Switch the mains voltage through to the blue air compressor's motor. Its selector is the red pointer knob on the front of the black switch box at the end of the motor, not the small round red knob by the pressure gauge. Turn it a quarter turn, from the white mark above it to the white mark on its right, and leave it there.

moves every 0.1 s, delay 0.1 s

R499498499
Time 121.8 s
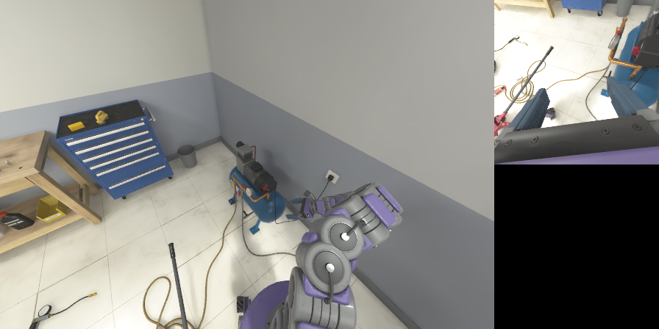C545 R558712368428563529539503592094e601619322

B505500500
B516499500
B531498500
B545497499
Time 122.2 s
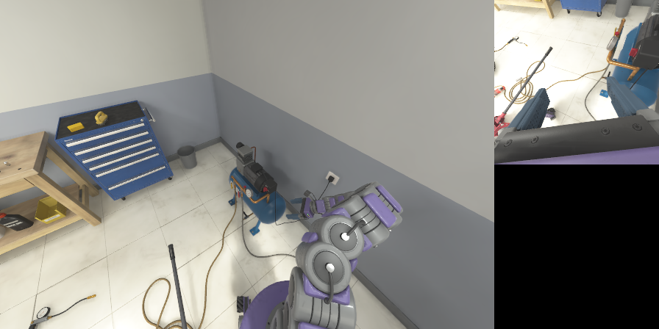C544 R558711369428563529539503592094e602619322

B553496499
B555496500
B551497500
B543497499
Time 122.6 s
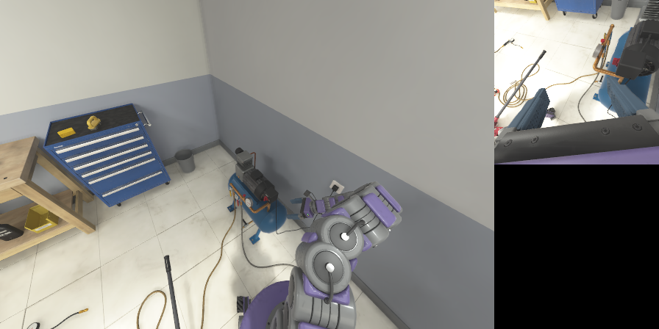C545 R558712368428563528539503592094e601619319

B530498499
B514499500
hold
hold
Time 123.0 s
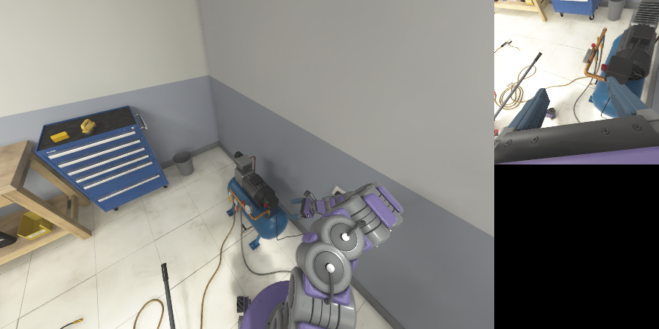C545 R558712368428563528539503592094e601619321

hold
hold
hold
hold
R499501499
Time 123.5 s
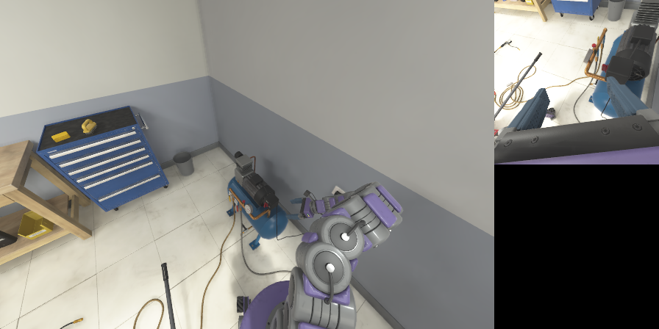C545 R558711368428563528539503592094e601619323

R499507499e499510502
R499515499e499517501
R499521499e499522502
R500520499e499522502
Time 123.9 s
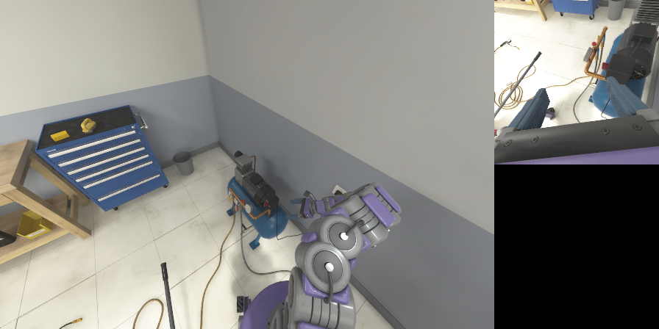C545 R558712368428563528539503592094e601620323

R499518499e499520502
R499516499e500518501
R500518499e500520501
R499519499e500522501
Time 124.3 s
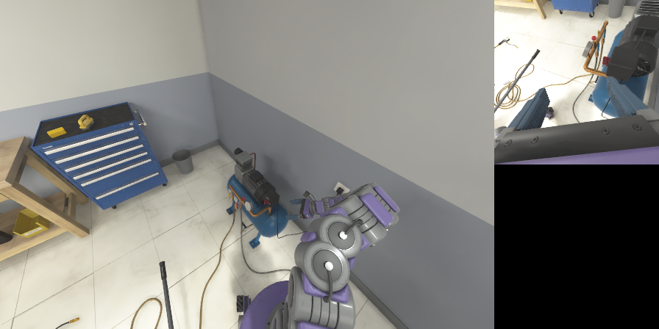C545 R558713369428563528539503592094e601620323

R499519499e499521501
R499518498e500520501
R499517499e500519501
R499518499e500521501
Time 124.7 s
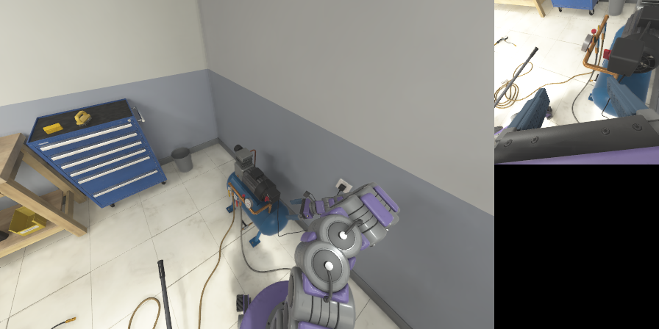C545 R558713368428563528539503592094e601620323

R499520499e499522501
R499518499e499521501
R499512499e500516499
R499505499
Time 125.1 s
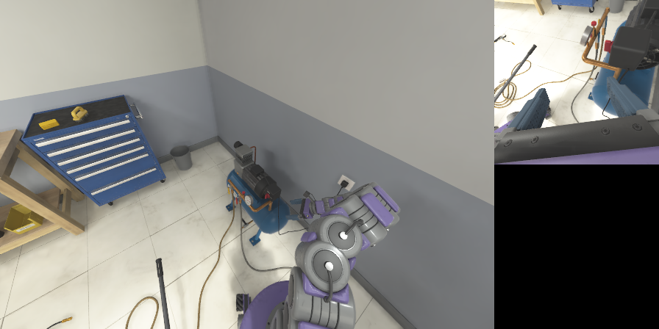C545 R558713368428563528539503592094e601620323

hold
hold
hold
hold
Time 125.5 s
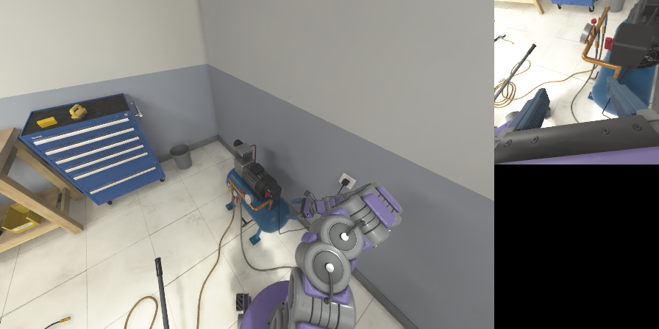C545 R558712368428563528539503592094e601619323

R498499501502500498496
R495498503505500496492
R491498505508500493500
R489499508510500488496
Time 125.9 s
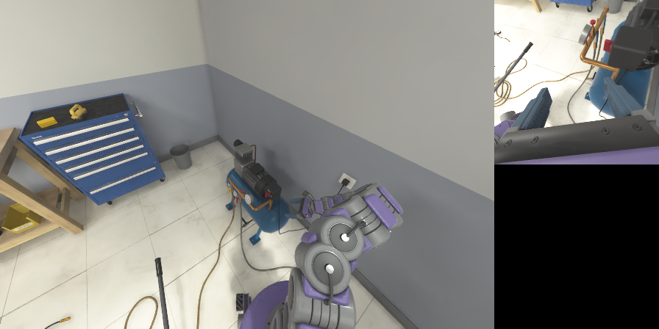C545 R556712369430564531539497592086e601618322

R484500511511499484500
R480501512511497480496
R480500514509496477500
R479499514508496475496
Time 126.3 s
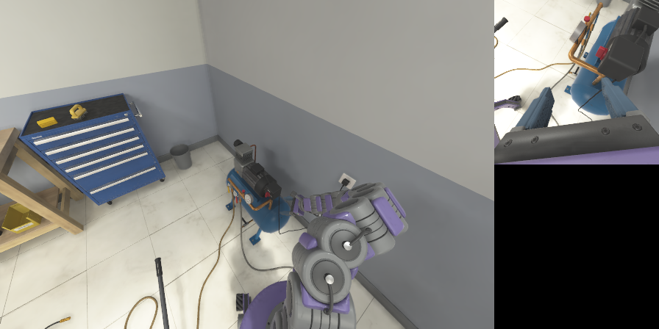C545 R549712375447574541531473591078e594615319

R480498514507496473500
R480495514507496472496
R480495513507497471500
R479494512507497470496
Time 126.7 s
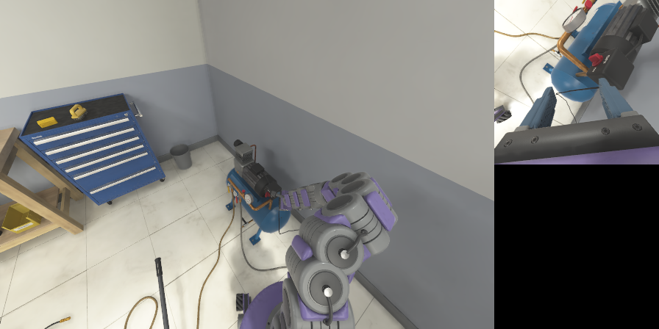C545 R541712381476585547510454588070e578608324

R479494511506496469500
R477497510505495468496
R479502511504495467500
R480506512503494466496
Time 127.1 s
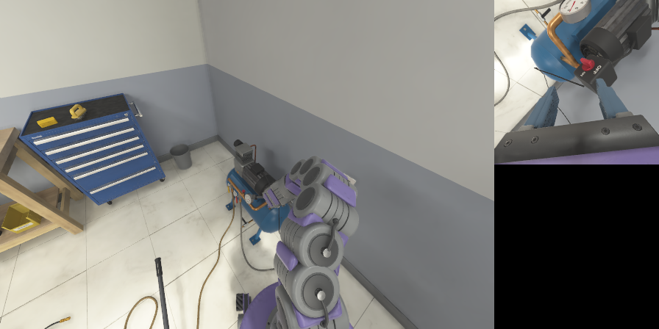C545 R532711386512583554481449584062e548604335

R481509514500494467500
R481512515497494469496
R481512515494495474500
R484512513492496478496
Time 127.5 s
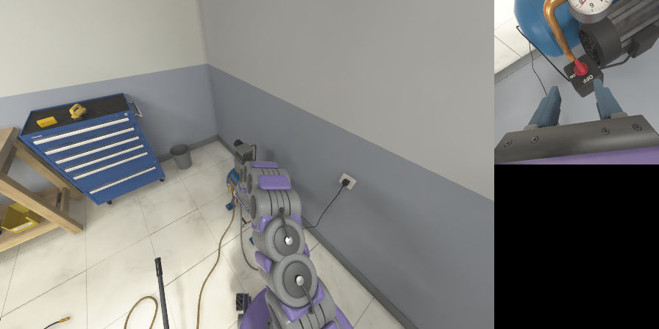C545 R526716392544571555451467581054e507611342

R489511511491497483500
R493508510491497487500
R495506507492498491500
R496505505494498494500
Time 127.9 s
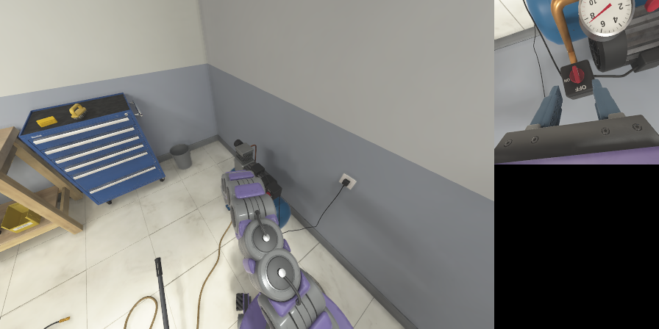C545 R522720397559565548443492582050e490623343

R498503504496498497500
R500501502497499498500
R500499501
hold
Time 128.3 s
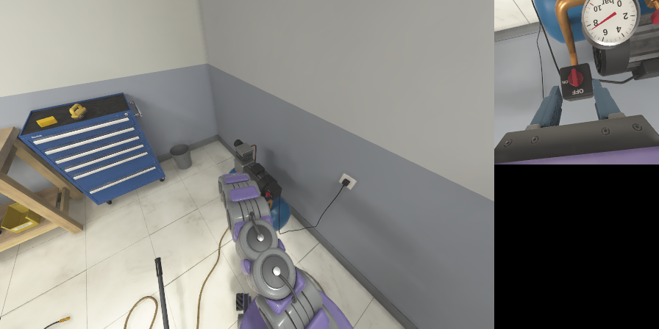C545 R521721399562565544441500581050e487626344

hold
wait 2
R501497500
R502497499
R502497499
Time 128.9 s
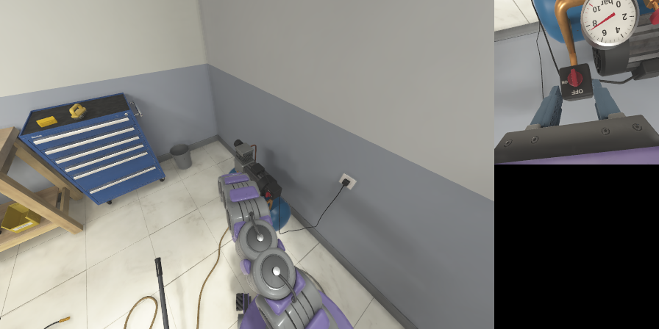C545 R521721399562565545441500581050e487627344

hold
hold
hold
R506504501500500500493
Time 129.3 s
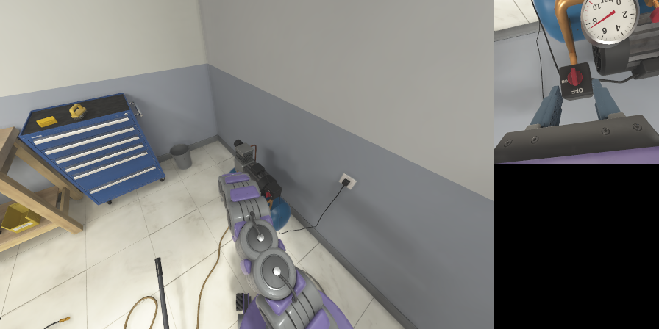C545 R521721399562565545441500581050e487626344

R512510504500500500487
R517516507
R519519508500500500491
R519519508
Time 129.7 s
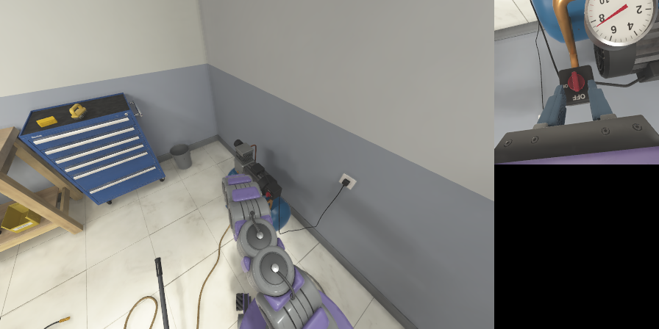C545 R527726402562565545441500581033e489631346

R517516507500500500493
R513510506
R509506504
hold
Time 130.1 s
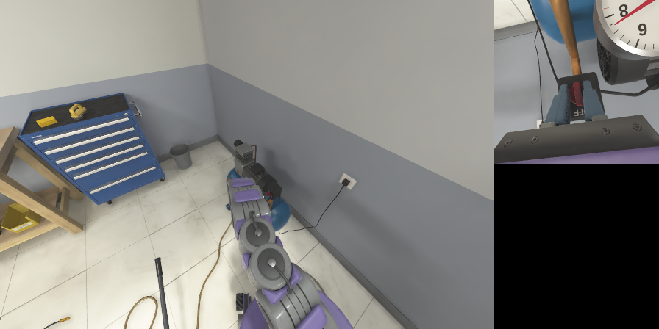C545 R533733405562565544442500581023e493639349

hold
R501499499
R501499499500500500476
hold
hold
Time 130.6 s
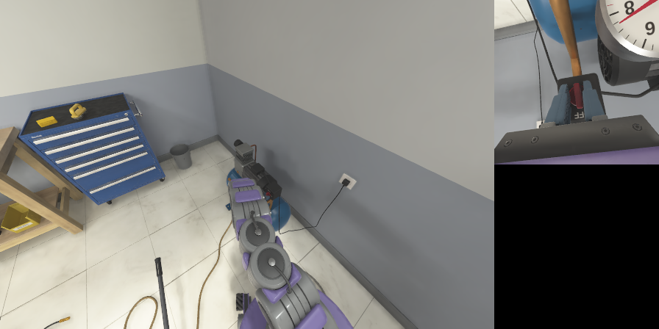C545 R533734405562565544442500581023e494640349

hold
hold
hold
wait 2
R502498498503500502500
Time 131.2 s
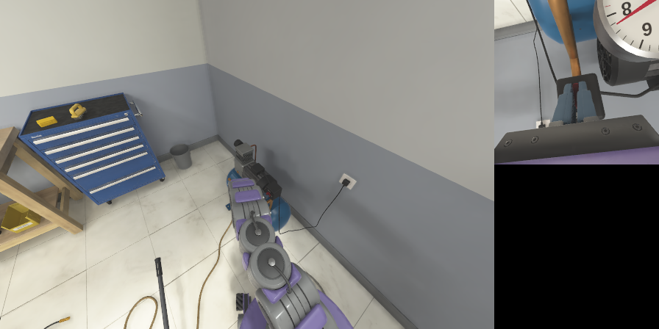C545 R533734405562565544441500581010e494640349

R502498499506500505500
R502498499510500507500
R502498499513500509500
R503498499515500511500
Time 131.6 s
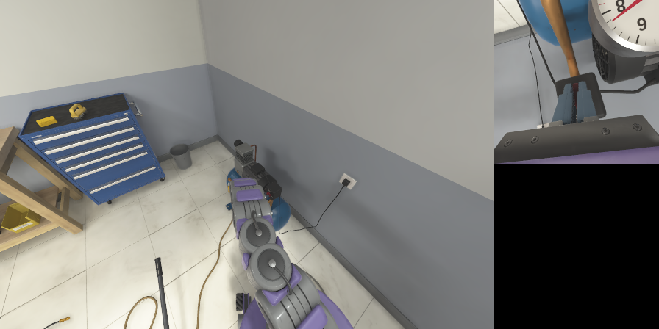C545 R533734406558564550442489580010e497639348

R503498499516500511500
R503498498516501512500
R503498498516501512500
R504498498515501511500
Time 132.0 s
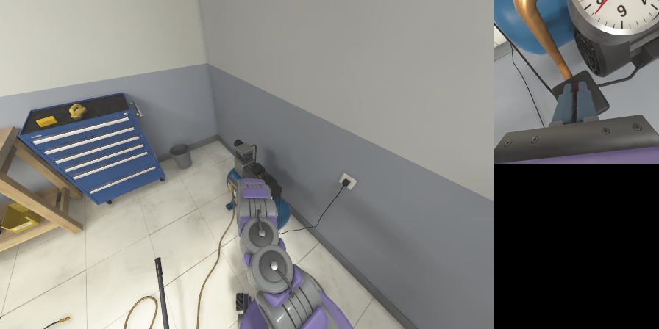C545 R533734406547559565445461574010e503639345

R504498498515500511500
R504497498516500512500
R504497498516500512500
R504497498515500512500
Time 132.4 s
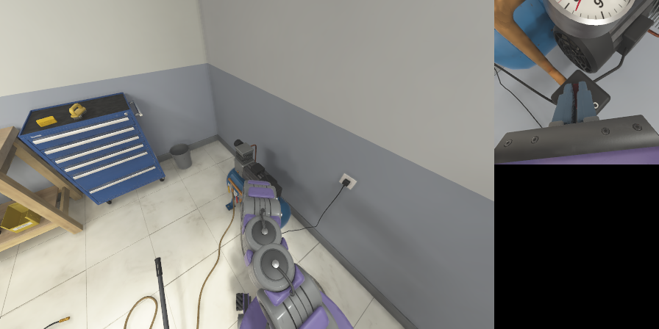C545 R532733406537549579455436562010e510644343

R504497498515500512500
R504497498516500511500
R504497498516500511500
R504497498516501511500
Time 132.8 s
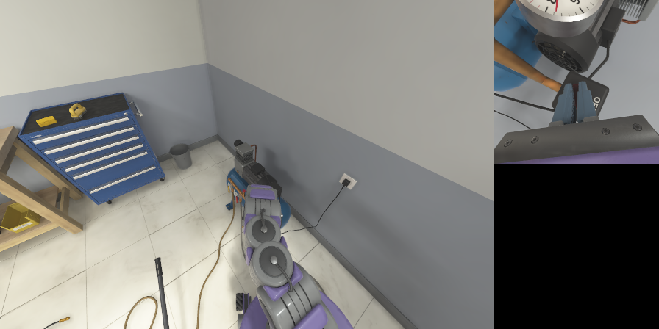C545 R532733406529535589468416544010e513652342

R504497498516501512500
R504497498516501511500
R505497497516501511500
R505497497515501511500
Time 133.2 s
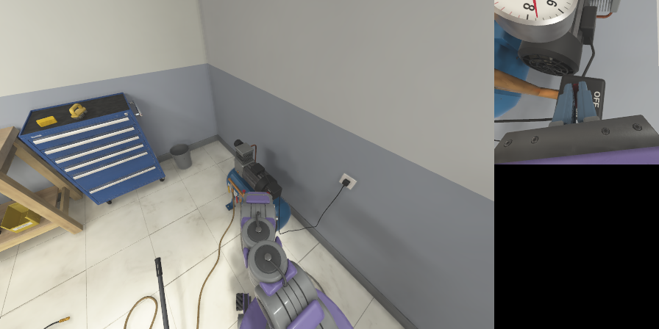C545 R532732407524518595484404522010e512663340

R505498497514501510500
R505498497510501507500
R504498497507501505500
hold
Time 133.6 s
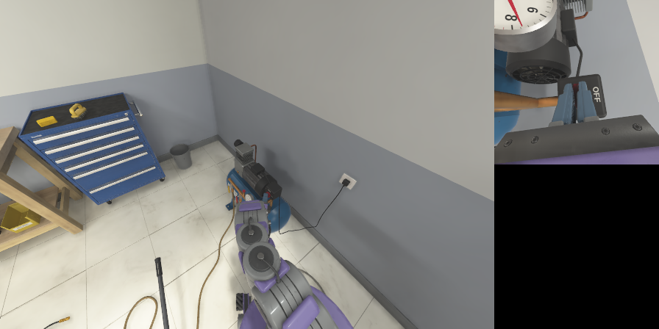C545 R532732407523502597498400503010e508674337

hold
hold
R504499497500501500516
hold
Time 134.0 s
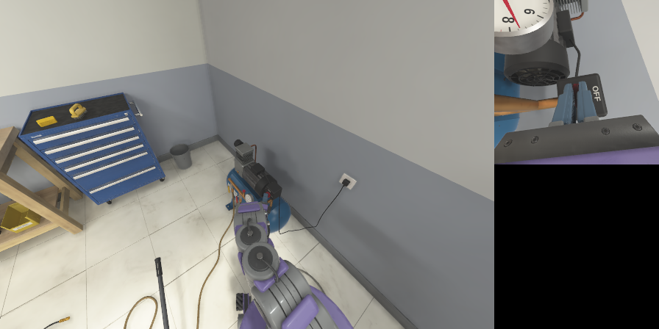C545 R532732407523500597500400500010e507675337

hold
hold
hold
hold
R500498496500501501510
